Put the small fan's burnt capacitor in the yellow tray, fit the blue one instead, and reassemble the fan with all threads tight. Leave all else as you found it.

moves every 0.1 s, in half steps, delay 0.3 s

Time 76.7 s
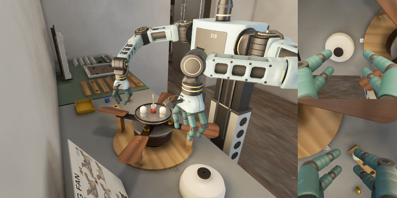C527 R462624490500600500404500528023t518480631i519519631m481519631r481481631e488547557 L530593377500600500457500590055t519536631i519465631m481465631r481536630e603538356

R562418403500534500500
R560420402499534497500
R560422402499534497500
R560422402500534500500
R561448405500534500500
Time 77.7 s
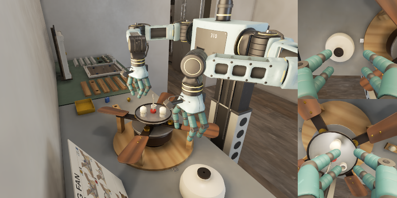C527 R489595444500600501432499574023t518480631i519519631m481519631r481481631e483541519 L530593377500600500457500590055t519536631i519465631m481465631r481536630e603539356

R499546506e501514503
R502532505e501514503
R501522503
R501512503
hold
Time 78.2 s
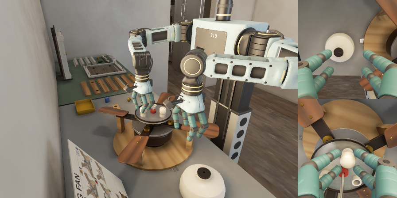C527 R491609441500600501436499577023t518480631i519519631m481519631r481481631e484545516 L530593377500600500457500591055t519536631i519465631m481465631r481536630e603538356

hold
hold
R501498503
hold
hold
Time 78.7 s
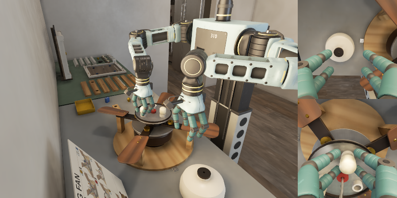C527 R491612441500600500436499576023t518480631i519519631m481519631r481481631e484547517 L530593377500600500457500590055t519536631i519465631m481465631r481536630e603539356

hold
R500498504
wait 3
Rt500506500i500495500m500495500r500505500
hold
Rt500506500i500495500m500495500r500505500
Rt500506500i500495500m500495500r500505500
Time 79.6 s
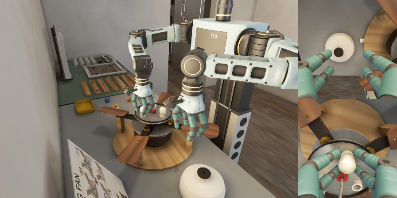C527 R491612441500600500436500576023t518480631i519519631m481519631r481481631e484547517 L530593377500600500457500590055t519536631i519465631m481465631r481536630e603539356

Rt500506500i500495500m500495500r500505500
Rt500506500i500495500m500495500r500505500
Rt500501500i500495500m500499500r500500499
Ri500495500m500500499r500499499
Rt500500499i500494500
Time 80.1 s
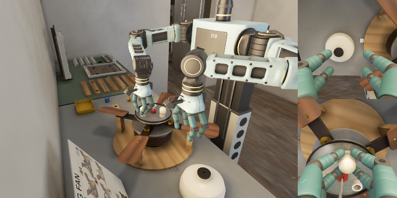C527 R491612441500600500436500576007t518489632i519512631m481513631r481487631e484547517 L530593377500600500457500590055t519536631i519465631m481465631r481536630e603539356

Rt500508497i500493497m500490496r500509497
R503496503t500518491i500479488m500476488r500525488
R503492503t500522488i500472481m500468482r500532482
R503488503t500520488i500471480m500469481r500531481
R501484503t499522487i500469477m500468478r500531479
R501484503t499523485i500467474m500469477r500531477
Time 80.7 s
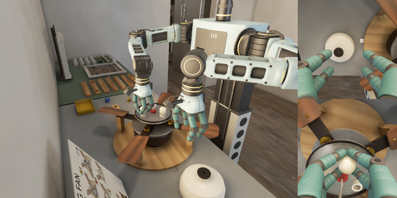C527 R491612441500600501436499576000t519494630i519506631m481509630r481491630e484547517 L530593377500600500457500591055t519536631i519465631m481465631r481536630e603539356

R501484503
R501466503i500466473m500469476r500532476
R500442504t499523485m500468476
R497412512i500465472m500468475r500533475
R488398525t499524484i500464471m500467474r500534474
